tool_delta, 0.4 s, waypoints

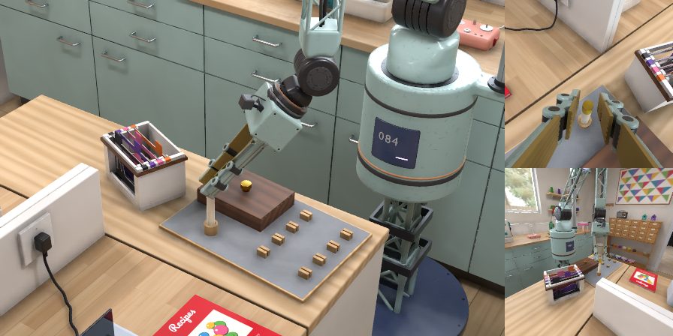R -66 1060 1483, -62 78 -9, -13 0 99, 32. Base. Camera 1210, 1 57 82, 100 -2 0

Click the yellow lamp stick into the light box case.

R501500500500500500468 B500500500
